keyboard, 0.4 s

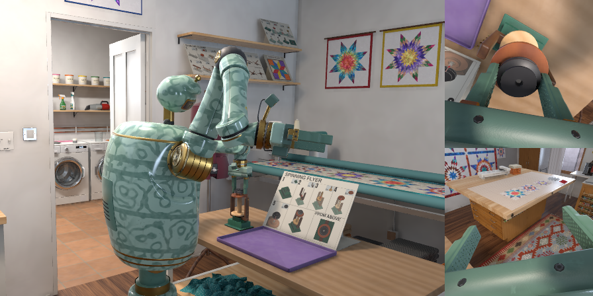R 235 84 916, 98 12 -16, -12 -25 -96, 110. L 92 410 1900, 0 100 0, -81 0 58, 52. Base. Camera 1411, 0 11 99, 100 -2 0

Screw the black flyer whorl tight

L> e49 x6
